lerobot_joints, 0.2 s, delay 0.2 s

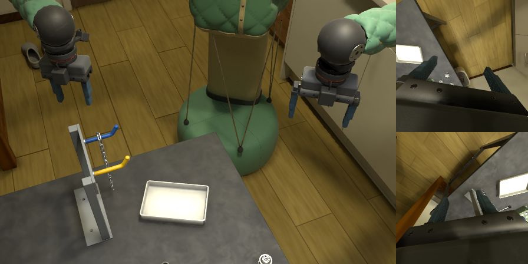R joints 102 48 -89 95 -83 95 -138, 837 -272 235, 6 2 -100, -9 100 2, 65. L joints 114 51 -101 95 106 -97 44, 802 326 286, 0 0 -100, 0 100 0, 110. Torso joints 533. Camera 1521 227 996, -64 -16 -75, -25 97 0
{"right_j1.pos": 102.3, "right_j2.pos": 47.6, "right_j3.pos": -89.3, "right_j4.pos": 94.5, "right_j5.pos": -83.0, "right_j6.pos": 95.2, "right_j7.pos": -137.5, "right_grip.pos": 59, "left_j1.pos": 114.5, "left_j2.pos": 51.2, "left_j3.pos": -100.6, "left_j4.pos": 95.2, "left_j5.pos": 105.6, "left_j6.pos": -97.0, "left_j7.pos": 43.6, "left_grip.pos": 100, "t1.pos": 533.1}

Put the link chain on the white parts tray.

{"right_j1.pos": 102.2, "right_j2.pos": 45.6, "right_j3.pos": -86.1, "right_j4.pos": 93.9, "right_j5.pos": -85.9, "right_j6.pos": 88.9, "right_j7.pos": -148.3, "right_grip.pos": 29, "left_j1.pos": 114.5, "left_j2.pos": 51.2, "left_j3.pos": -100.6, "left_j4.pos": 95.2, "left_j5.pos": 105.6, "left_j6.pos": -96.9, "left_j7.pos": 43.6, "left_grip.pos": 100, "t1.pos": 533.1}
